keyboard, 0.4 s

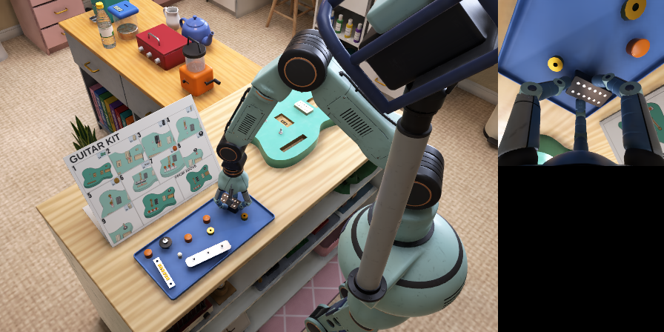R -35 1074 830, -1 100 0, -82 0 58, 37, tips 0 -25 146, 25 13 146, -24 13 146. Base. Camera 1105, 1 74 68, 100 -1 0

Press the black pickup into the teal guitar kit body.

> r16 x15
